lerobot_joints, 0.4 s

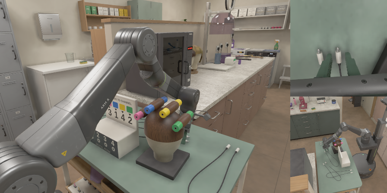R joints -6 67 54 4 60 70, 713 13 833, -3 6 -100, -92 -39 0, 28. Torso joints 497. Base. Camera 37 -359 1327, 70 63 -34, 67 -75 -3
{"j1.pos": -5.5, "j2.pos": 66.9, "j3.pos": 54.4, "j4.pos": 4.4, "j5.pos": 60.0, "j6.pos": 70.3, "grip.pos": 26, "t1.pos": 496.7, "forward.pos": 0.0, "left.pos": 0.0, "turn_left.pos": 0.0}

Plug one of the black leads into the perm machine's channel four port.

{"j1.pos": -5.5, "j2.pos": 67.0, "j3.pos": 54.4, "j4.pos": 4.4, "j5.pos": 59.9, "j6.pos": 70.2, "grip.pos": 0, "t1.pos": 496.7, "forward.pos": 0.0, "left.pos": 0.2, "turn_left.pos": 0.0}
